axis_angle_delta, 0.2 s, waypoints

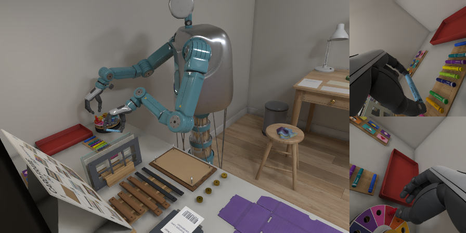R 608 -20 957, 1 2 -100, 94 34 2, 20, tips 14 27 125, 24 63 125, 6 63 126. L 481 191 938, 33 28 -90, -89 -24 -40, 44, tips 15 -6 124, 15 -86 126, 6 -45 63. Base. Camera 234 1212 1496, -6 -89 -46, -99 11 -8

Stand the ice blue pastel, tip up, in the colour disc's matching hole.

right position: -2.0 1.8 4.0; rotation: 0.47 0.09 0.88 14.8; gripper: 2.4; thumb: 0.0 0.0 0.0; index: 0.0 0.4 0.0; middle: 0.0 0.3 0.0
left position: -0.6 -3.2 3.7; rotation: 0.20 -0.63 -0.75 19.9; gripper: 2.9; thumb: 0.1 -1.3 0.0; index: 0.1 1.3 0.0; middle: 0.0 0.0 0.0
base: 0.0 0.0 0.0
